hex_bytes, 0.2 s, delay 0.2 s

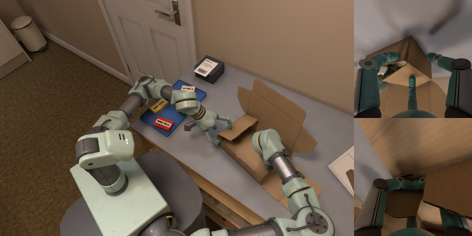R 276 972 473, 33 94 13, -90 27 35, 1, tips 0 -9 131, 4 0 131, -12 1 133. L 63 899 594, 53 85 -4, -50 34 80, 68, tips 0 42 144, 37 -21 145, -35 -23 143. Base. Camera 978, -11 79 60, 99 14 0

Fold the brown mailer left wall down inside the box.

800800800800800800FE580080080080080080080080080081974884F71793C84085380080080080080080080180E80E800800800
